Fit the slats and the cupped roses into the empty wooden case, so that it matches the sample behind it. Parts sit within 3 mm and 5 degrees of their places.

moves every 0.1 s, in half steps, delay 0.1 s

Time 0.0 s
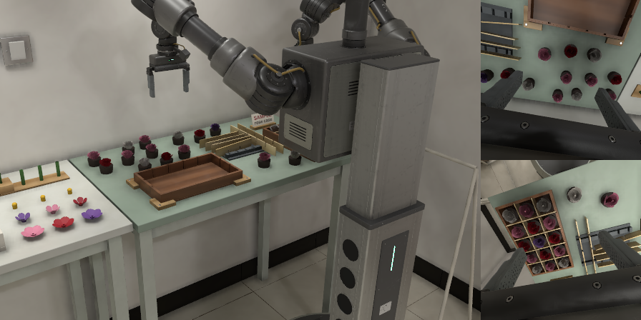C524 R553628679500600500416500445110e602542714 L443625662500600500416500445110e446542601

hold
R500496500 L500496500
R500488500e500488500 L500488500e500488500
R500476500e500476500 L500476500e500476500
R501464499e499464501 L500464500e500464500
R501456499e500456500 L501454499e500456500
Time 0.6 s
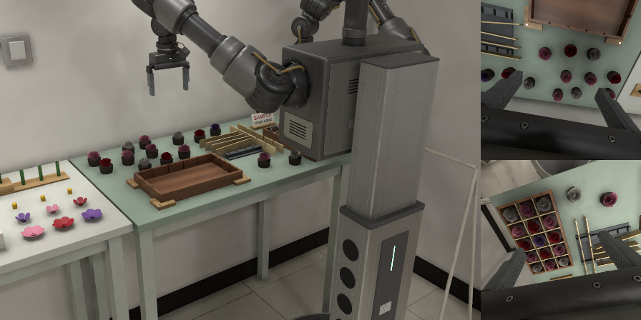C524 R553626680500600500416500445110e602539714 L443622662500600500416500445110e446540601

R501444499e503448497 L501444499e503448500
R500444500e504448499 L501444499e503450500
R500448500e501452499 L500450500e501452501
R500454500e500454500 L500454500e500454500
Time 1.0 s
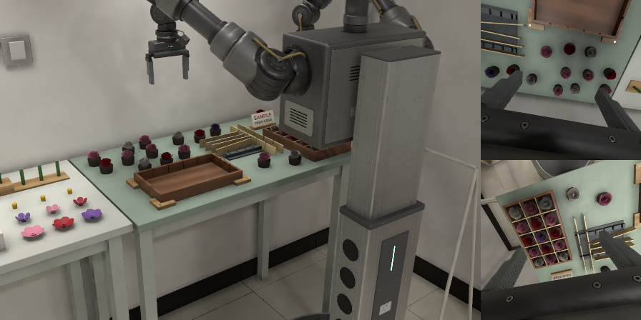C524 R553616679500600500416500445110e603530713 L443612662500600500416500445110e446531601

R500454500e500454500 L500454500e500454500
R500454500e500454500 L500454500e500454500
R500452500e500454500 L500452500e500454500
R500454500e500454500 L500454500e500454500
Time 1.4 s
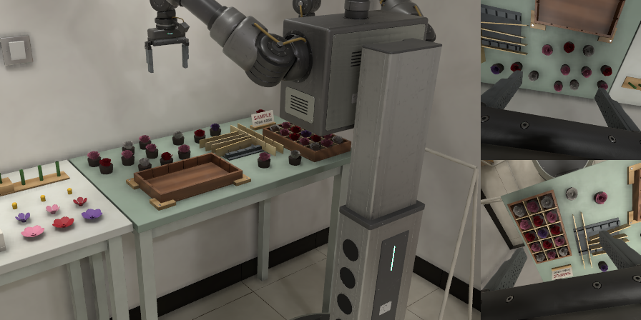C524 R553607679500600500416500445110e603521713 L443603662500600500416500445110e446522601

R500456500e500454500 L500454500e500456500
R500458500e500456500 L500458500e500456500
R500456500e500456500 L500456500e500456500
R501456499e500456500 L501456499e500456500
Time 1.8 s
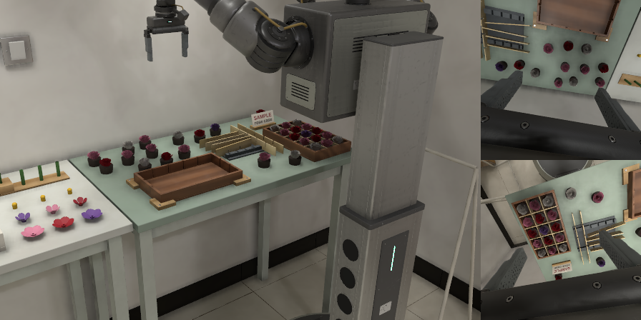C524 R553598679500600500416500445110e603512713 L443594662500600500416500445110e446513601

R501456499e500456500 L501456499e500456500
R500456500e499456501 L500456500e500456500
R500456500e499456501 L500456500e499456501
R500454500e500454500 L500454500e500454500
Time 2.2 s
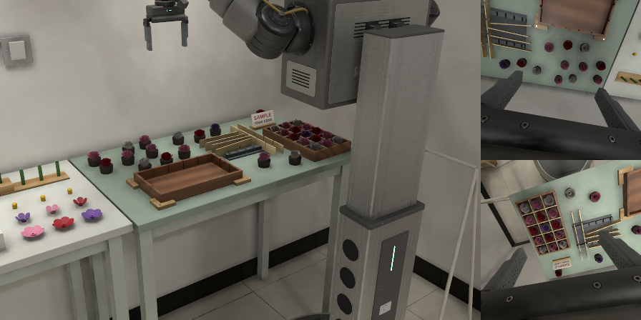C524 R553589679500600500416500445110e603504713 L443586662500600500416500445110e446504601

R500456500e500456500 L500456500e500456500
R500462500e499460501 L500462500e499460501
R500472500e496466504 L501470501e496464501
R501484499e496478504 L500482500e496478501
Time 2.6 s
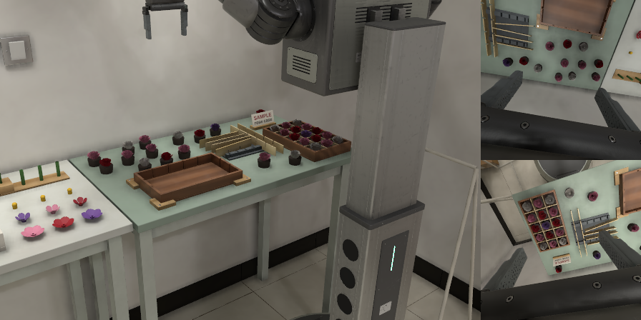C524 R553581679500600500416500445110e603495713 L443577662500600500416500445110e446496601

L500494500e497492500
hold
R499498501
hold
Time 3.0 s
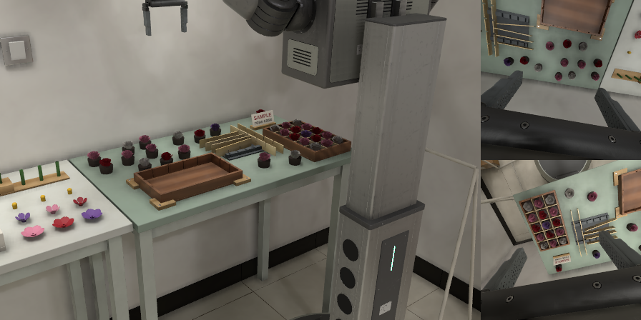C524 R553579679500600500416500445110e602492714 L443576662500600500416500445110e446493601

hold
B499500500
B490500503
B475500509
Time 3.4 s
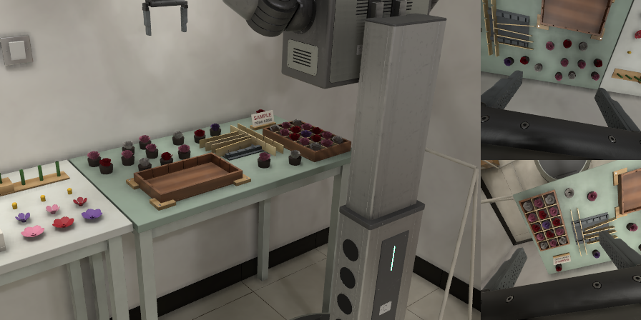C524 R553579679500600500416500445110e602492714 L443575662500600500416500445110e446493601

B461499514
B455499517
B458499515
B469500510
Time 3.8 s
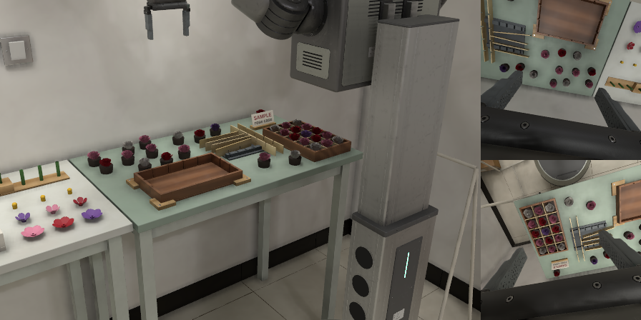C524 R555580671500600499418500443110e605492703 L446576651500600499418500443110e453493585

B486500505
B498500506
B502500514
B501500526
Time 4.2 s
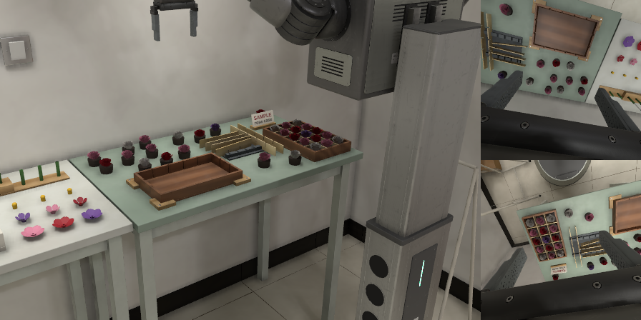C524 R562578656499600501419500441110e607492696 L454574633499600501419500441110e458493575

L500496489 B500500537
L507490473 B499500547
R508492477 B499500555
B499500563
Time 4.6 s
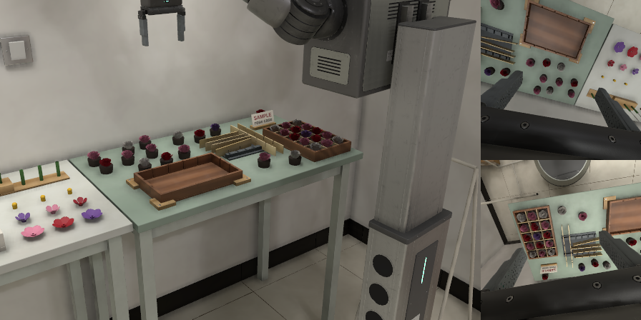C524 R551579657500600499426500433110e595492697 L445576623500600499426500433110e457493562

B500500568
L493506513 B501500573
B501500578
R500498494 L500498494 B500500581
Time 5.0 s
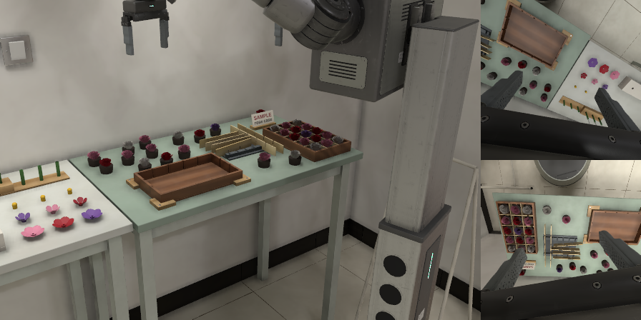C524 R535579646500600500440500420110e570492695 L438575592500600500440500420110e462493535

B499500584
L507496490 B499500585
B500500584
B500500581
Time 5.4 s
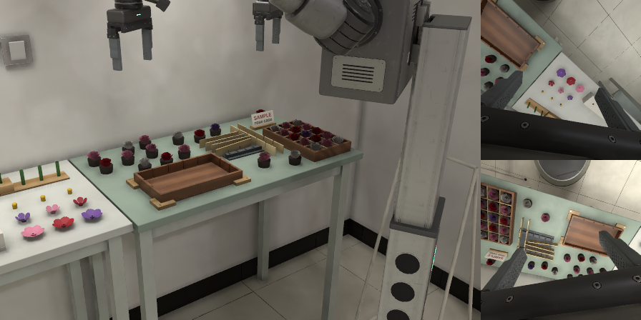C524 R519579629500600500461500408110e541492685 L438575553500600500461500408110e474493504

B500500578
B500500573
B500500567
B500500559
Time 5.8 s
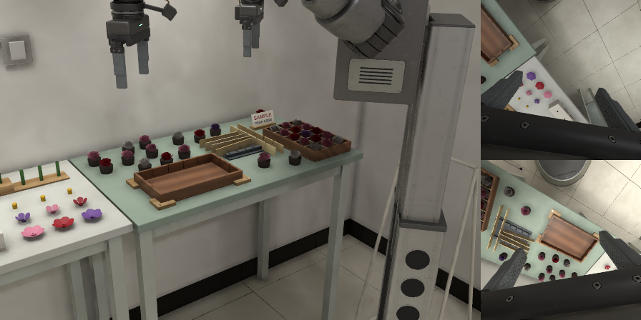C524 R507579611500600500482500402110e516492670 L445576519500600500482500402110e492493478

L503498500 B500500550
R501500504 B500500542
L497498509 B500500532
B500500522
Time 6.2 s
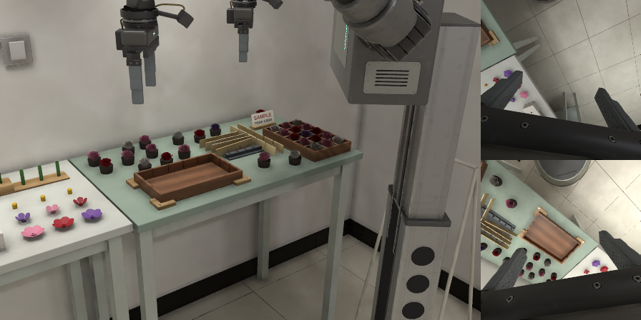C524 R503579596500600500498500400110e502492657 L455575496500600500498500400110e507493464

R499500504 B500500511
R500500503 L500500503
hold
hold
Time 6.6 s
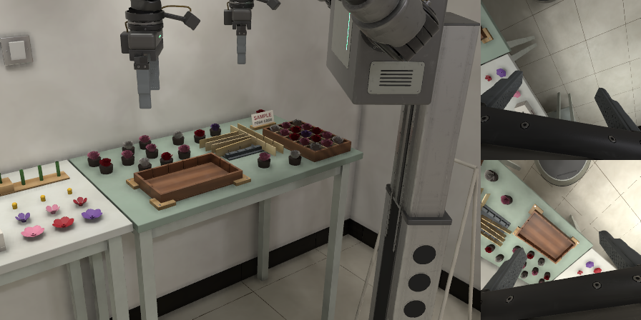C524 R501579593500600500502500400110e498492653 L458575490500600500502500400110e511493460

hold
hold
hold
R500502503500502500460
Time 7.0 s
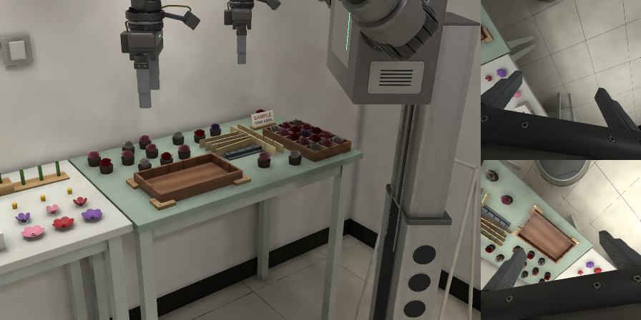C524 R501579593500600500502500400110e499492653 L458575491500600500502500400110e511493461

R496508516500514500460
R492518531500526500460
R488526544500538500500
R486530551500544500460e505512541
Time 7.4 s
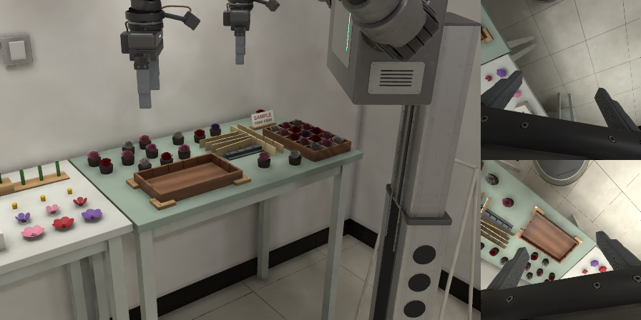C524 R501580596500600500494500400095e498494656 L458575491500600500502500400110e511493461

R485534558500548500460e513504544
R485536561501552501468e512508551
R484538565500558500500e507528558
R482540569500562500500e506538562
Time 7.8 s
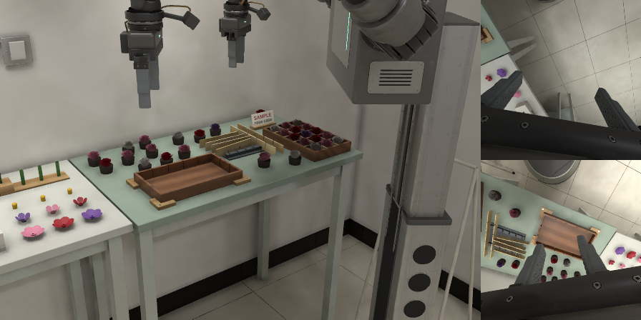C524 R498587607500600500463500407042e500496665 L458575491500600500502500400110e511493461

R481546577500566500500e509542568
R479550581500570500500
R481552585500574500500
R484552588501576501500
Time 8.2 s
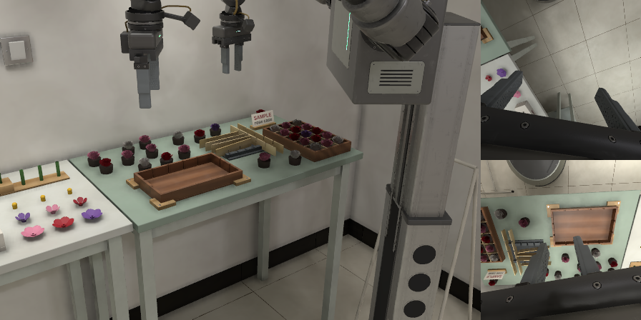C524 R494596621500600500427500432038e502504678 L458575491500600500502500400110e511493461

R488552589501578501500
R488554592501582501500e536548575
R488556595500584500500e543548573
R491560598500586500500e547552572
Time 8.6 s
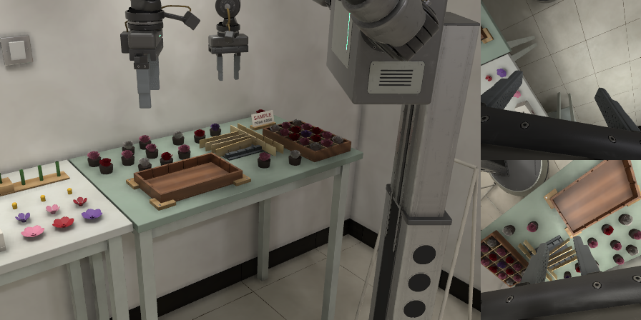C524 R491606638500600500402500479038e507515692 L458575491500600500502500400110e511493461

R495560599500586500500e551550568
R498560599501588501500e554552565
R502560598501588501500e558558563
R506560596501588501500
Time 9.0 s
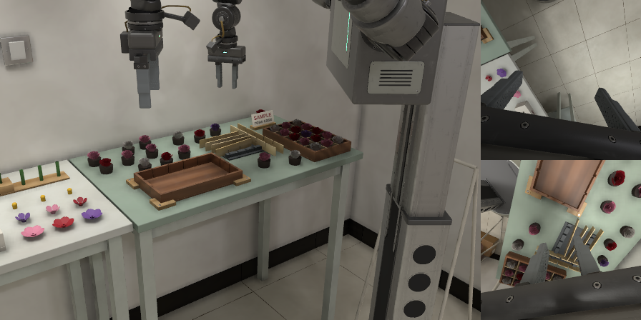C524 R490618657500600500407500537038e517524706 L458575491500600500502500400110e511493461

R511560598501588501500
R513558597501586501500
R516558597500586500500
R518556593500582500500
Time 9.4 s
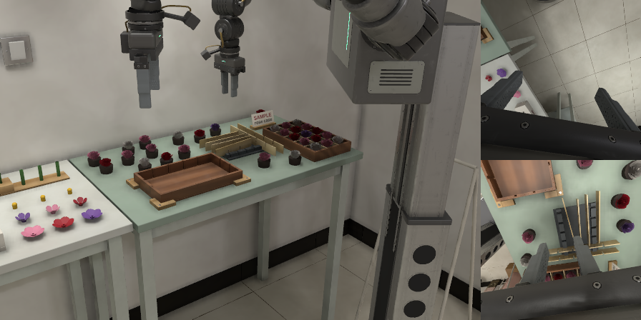C524 R492630676500600500443500582038e530535716 L458575491500600500502500400110e511493461

R519554589500580500500
R522554586501578501500
R523552585501576501500
R525548580501572501500
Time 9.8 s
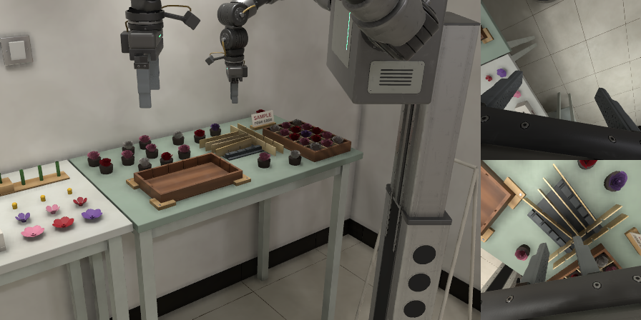C524 R495639692500600499489501599038e541542722 L458575491500600500502500400110e511493461

R523546576500568500500
R523544573500566500500
R522542566500560500500
R520538562501556501500
